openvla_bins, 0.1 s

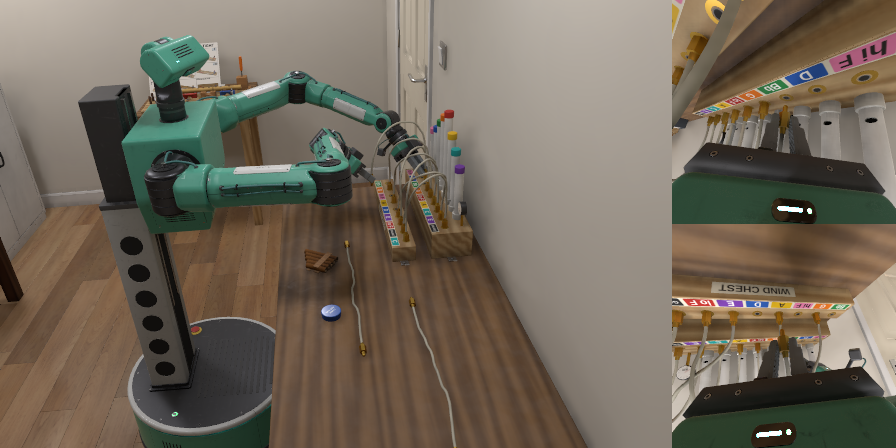R 107 -150 1816, 68 44 58, -40 -44 81, 15. L 294 -178 1900, 58 81 -8, 67 -41 62, 15. Base. Camera 921, -6 -87 -49

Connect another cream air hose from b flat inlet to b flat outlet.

128 128 128 128 128 128 0 128 130 129 127 129 127 0 128 128 128
